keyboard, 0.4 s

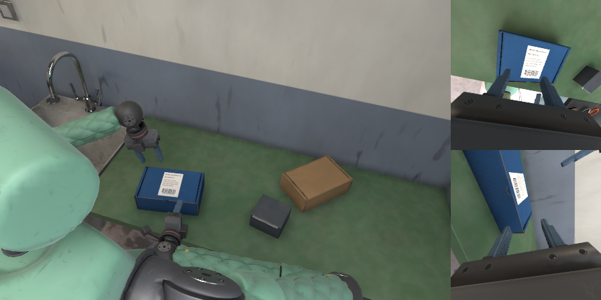R -117 997 713, 12 24 96, 3 -97 23, 60. L -230 912 878, 25 97 -3, 96 -25 -11, 60. Base. Camera 1111, 3 70 72, 100 -4 0

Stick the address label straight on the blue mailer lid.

esc
